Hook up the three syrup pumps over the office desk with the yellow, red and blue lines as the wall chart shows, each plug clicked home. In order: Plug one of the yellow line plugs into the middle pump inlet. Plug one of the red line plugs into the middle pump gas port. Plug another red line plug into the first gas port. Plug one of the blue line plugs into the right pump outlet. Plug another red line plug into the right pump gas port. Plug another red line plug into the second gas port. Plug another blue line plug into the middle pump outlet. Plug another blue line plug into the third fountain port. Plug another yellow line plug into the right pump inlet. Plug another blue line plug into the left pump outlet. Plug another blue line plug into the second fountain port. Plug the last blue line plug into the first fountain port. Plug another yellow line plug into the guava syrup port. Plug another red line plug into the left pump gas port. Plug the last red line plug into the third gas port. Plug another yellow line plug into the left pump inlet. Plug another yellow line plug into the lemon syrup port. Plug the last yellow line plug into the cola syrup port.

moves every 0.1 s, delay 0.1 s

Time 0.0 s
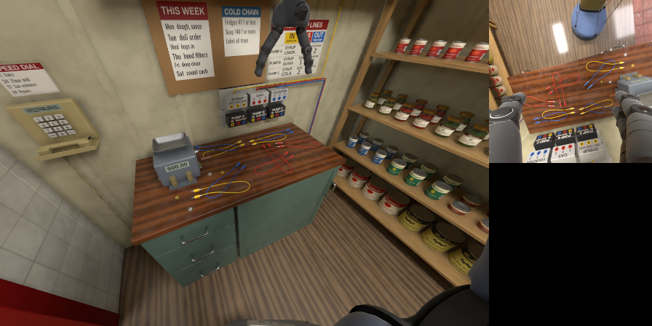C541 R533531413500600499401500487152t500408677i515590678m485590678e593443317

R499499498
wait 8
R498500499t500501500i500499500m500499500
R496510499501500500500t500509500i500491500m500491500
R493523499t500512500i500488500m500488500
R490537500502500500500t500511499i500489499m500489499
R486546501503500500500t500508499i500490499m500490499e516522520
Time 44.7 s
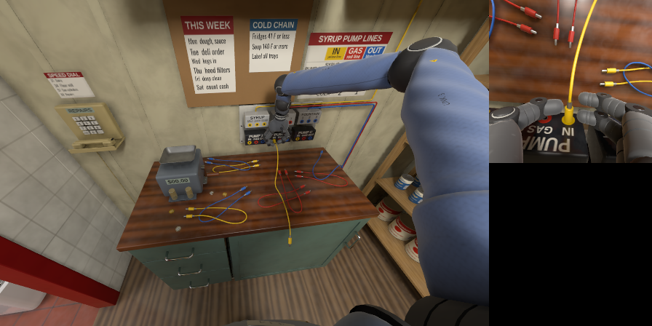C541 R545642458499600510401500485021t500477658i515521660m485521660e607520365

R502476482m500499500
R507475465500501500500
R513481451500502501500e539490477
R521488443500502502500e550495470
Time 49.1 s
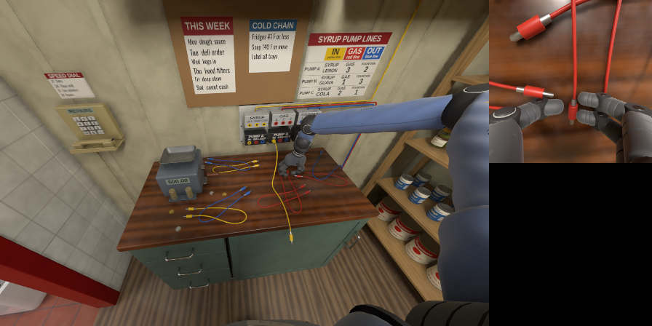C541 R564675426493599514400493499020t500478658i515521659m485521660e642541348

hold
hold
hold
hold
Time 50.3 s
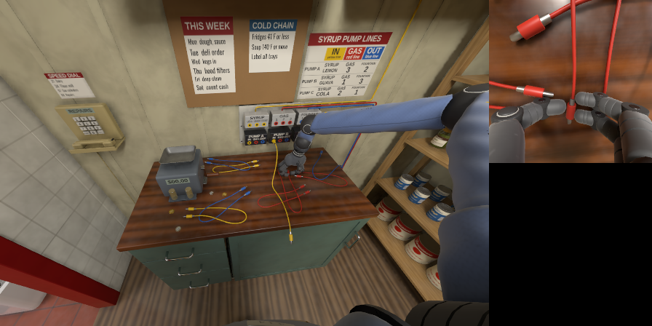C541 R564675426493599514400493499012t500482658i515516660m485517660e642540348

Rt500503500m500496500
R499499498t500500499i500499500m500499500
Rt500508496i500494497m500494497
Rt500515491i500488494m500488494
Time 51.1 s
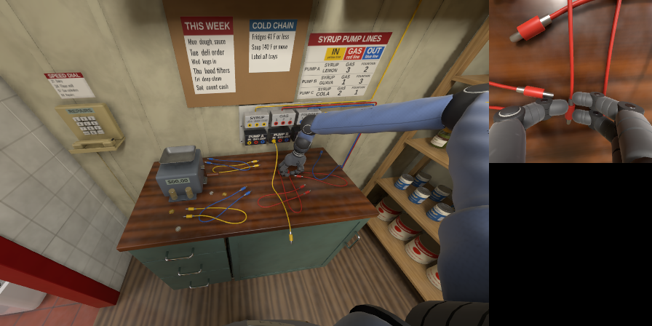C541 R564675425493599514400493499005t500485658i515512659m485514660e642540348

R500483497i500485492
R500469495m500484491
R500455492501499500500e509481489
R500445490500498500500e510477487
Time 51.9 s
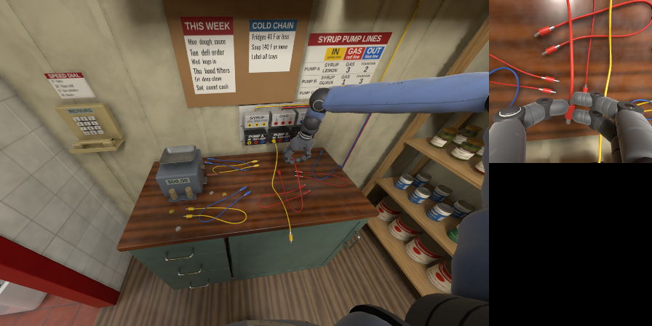C541 R564639418492599515400493496005t500485658i515512660m485514660e650524337

R496444479499498500500e507478485
R496444478501498500500e508477483
R495442479506498500500e515481476
R495442481512497501500e521489470
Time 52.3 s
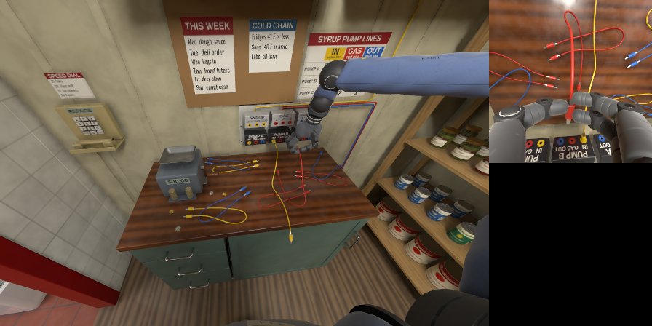C541 R563615410491598519401492492005t500485658i515512660m485514660e655515328

R497442483517498502500e527496464
R497442485520498502500e528500463
R497443487521498502500e526503464
R497443489522498502500e525505464
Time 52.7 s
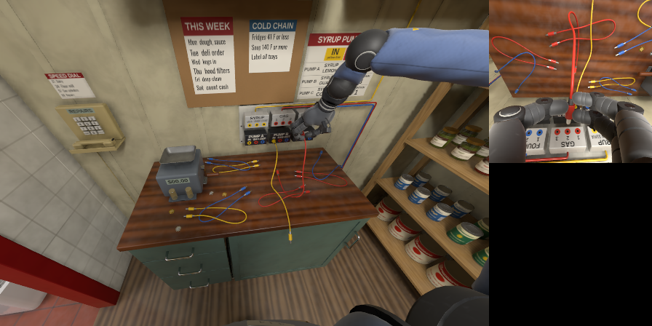C541 R562590405487588546401493487005t500485658i515512660m485514660e666513313

R497443491522498502500e523507466
R497443492522498502500e521510469
R497443493523499502500e520513471
R498442493523499503500e517514472
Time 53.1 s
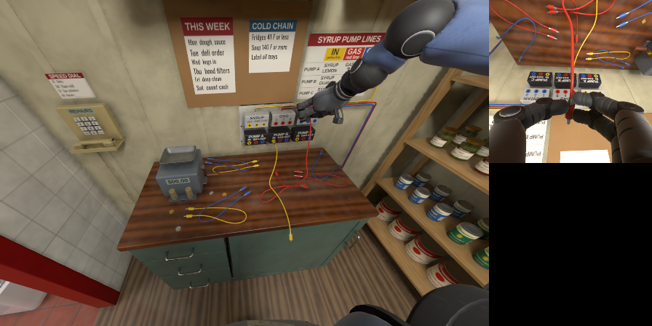C541 R561568403484570569402494483005t500485658i515512660m485514660e672514304

R498442493523500503500e517515474
R498443494521500503500e514514478
R497442494515500502500e509505484
R497442495509500501500e504495489
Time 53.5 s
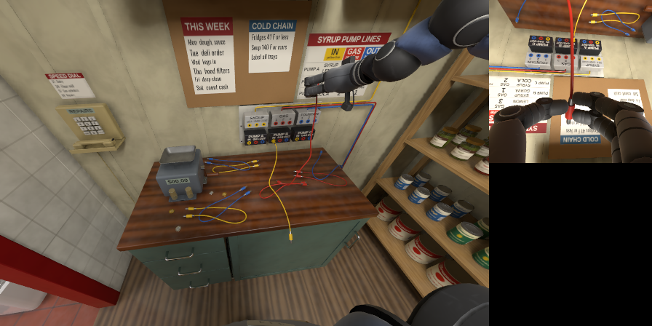C540 R561543401481545587402496481005t500485658i515512660m485514660e677517295

R496445495e500488493
R497451496e498486495
R498462496
R498474497
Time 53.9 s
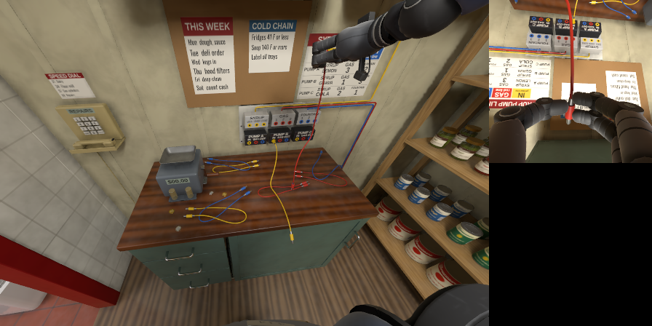C541 R560521400481540589402496481005t500485658i515512660m485514660e676510292

R499488498
hold
hold
hold
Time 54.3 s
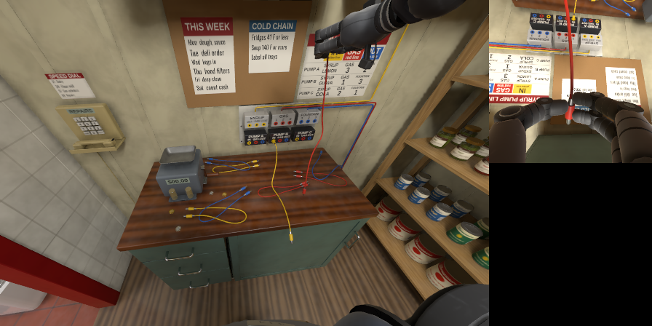C541 R561517400481541589402496481005t500485658i515512660m485514660e675507292

hold
hold
R498498497
hold
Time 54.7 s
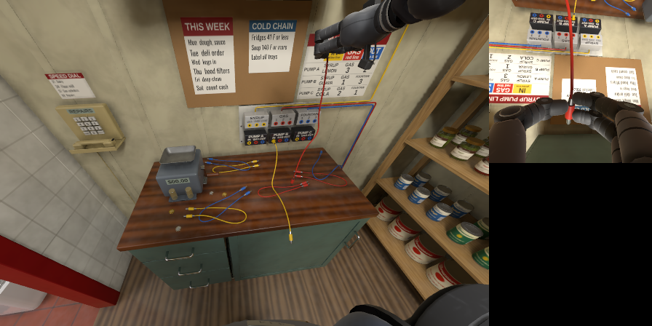C541 R560517400481540589402497481005t500485658i515512660m485514660e675507293

hold
hold
R498499498
hold
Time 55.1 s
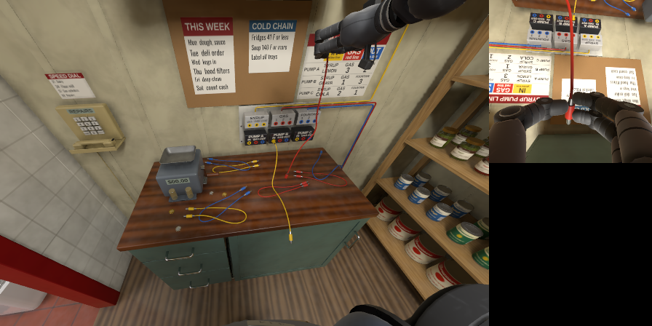C541 R560517399481540589402496481005t500485658i515512660m485514660e675507292

hold
hold
hold
hold
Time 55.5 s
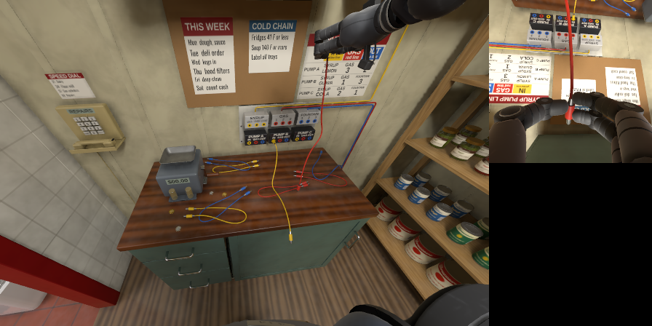C541 R560517399481540589402497481005t500485658i515512660m485514660e675507293

hold
hold
hold
hold
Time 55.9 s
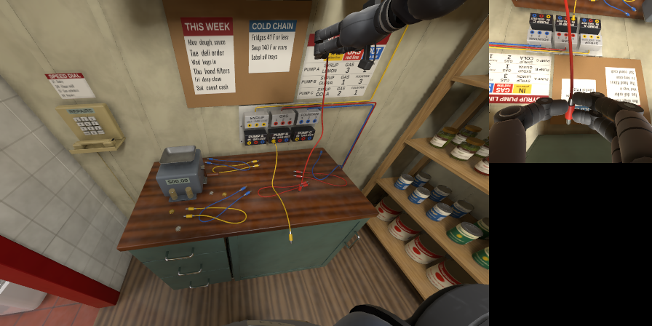C541 R560517399481540589402496481005t500485658i515512660m485514660e675507293

hold
hold
hold
hold
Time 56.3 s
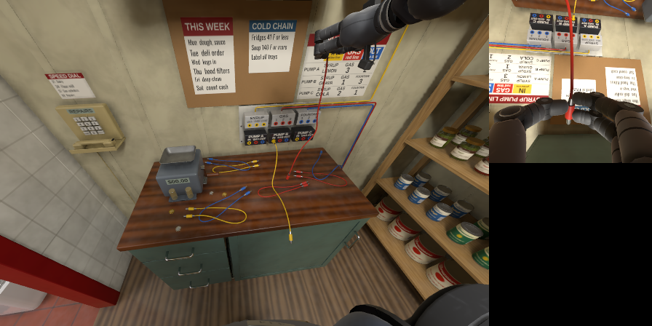C541 R560517399481540589402496481005t500485658i515512660m485514660e675507293

hold
hold
hold
hold
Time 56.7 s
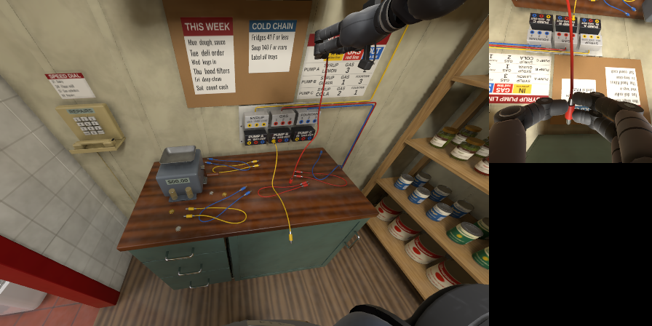C541 R560517399481540589402496481005t500485658i515512660m485514660e675507293

hold
hold
hold
hold
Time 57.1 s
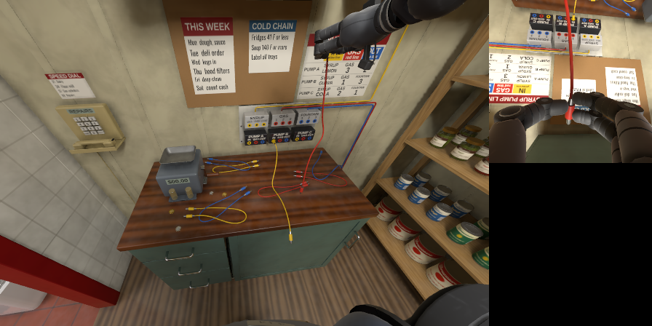C541 R560517399481540589402496481005t500485658i515512660m485514660e675507293

hold
hold
hold
hold
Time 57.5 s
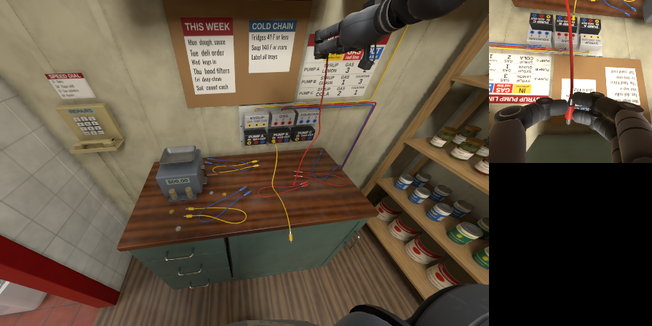C541 R560517399481540589402496481005t500485658i515512660m485514660e675507293

hold
hold
hold
hold
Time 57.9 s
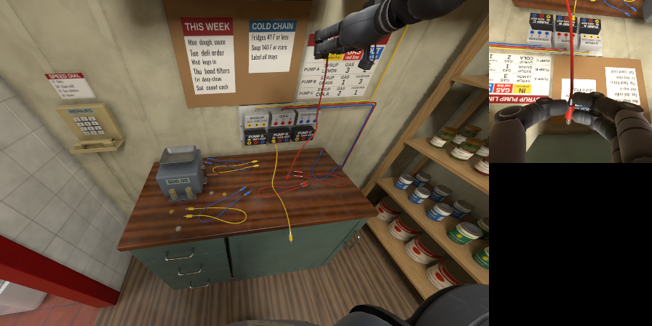C541 R560517399481540589402496481005t500485658i515512660m485514660e675507293

hold
hold
hold
hold
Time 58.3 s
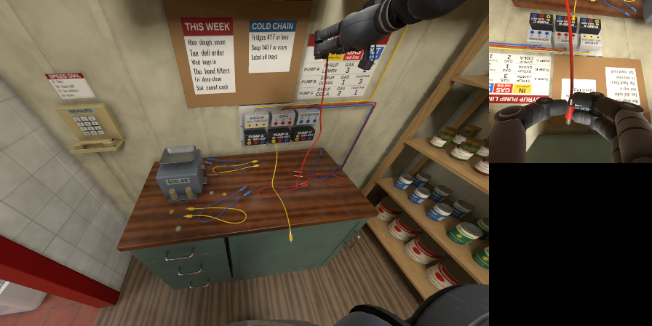C541 R560517399481540589402496481005t500485658i515511660m485514660e675507293

hold
hold
hold
hold
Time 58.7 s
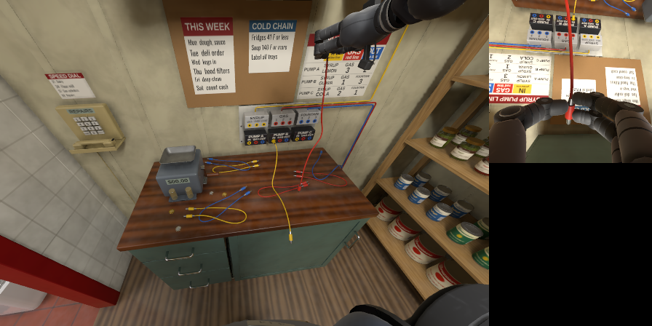C541 R560517399481540589402496481005t500485658i515511660m485514660e675507293

hold
hold
hold
hold
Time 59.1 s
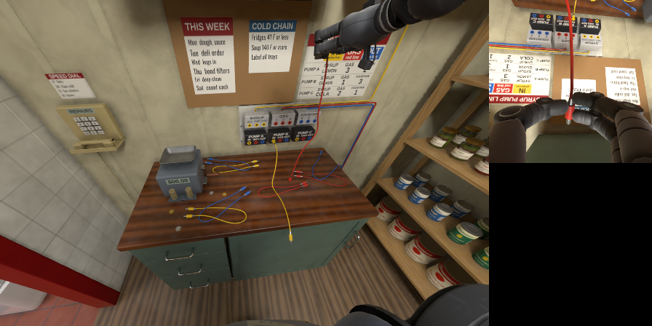C541 R560517399481540589402496481005t500485658i515511660m485514660e675507293

hold
hold
hold
hold
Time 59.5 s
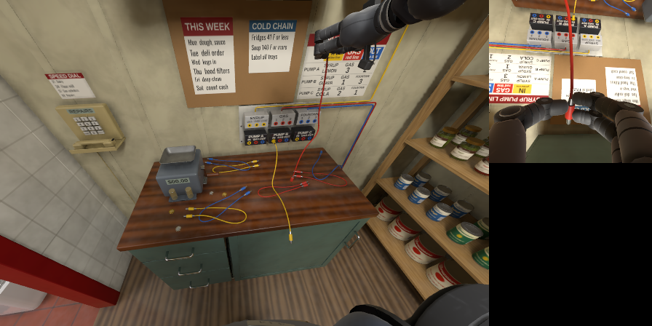C541 R560517399481540589402496481005t500485658i515511660m485514660e675507293

hold
hold
hold
hold
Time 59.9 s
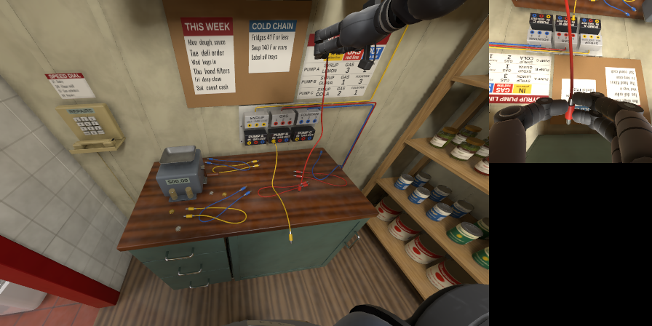C541 R560517399481540589402496481005t500485658i515511660m485514660e675507293

hold
hold
hold
hold
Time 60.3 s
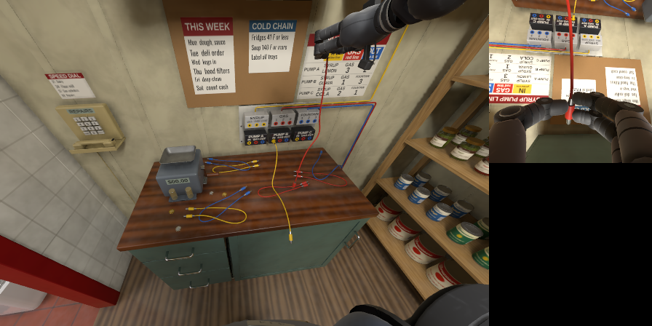C541 R560517399481540589402496481005t500485658i515511660m485514660e675507293

hold
hold
hold
hold
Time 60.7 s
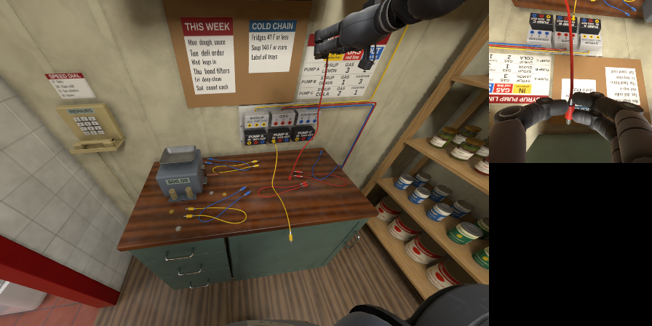C541 R560517399481540589402496481005t500485658i515511660m485514660e675507293

hold
hold
hold
hold
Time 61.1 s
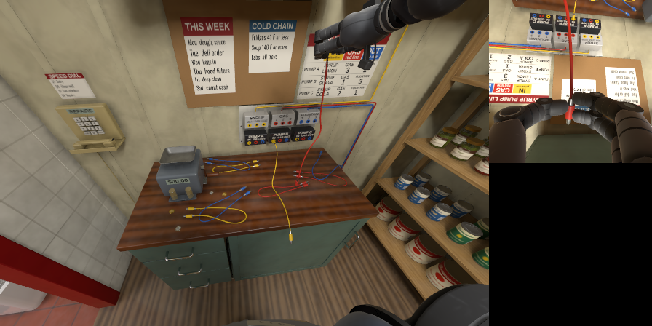C541 R560517399481540589402496481005t500485658i515511660m485514660e675507293

hold
hold
hold
hold
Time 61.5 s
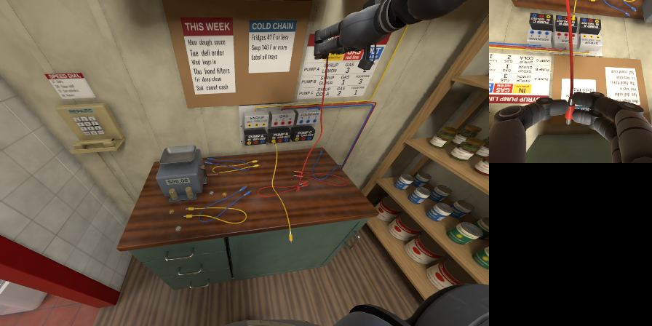C541 R560517399481540589402496481005t500485658i515511660m485514660e675507293

hold
hold
hold
hold
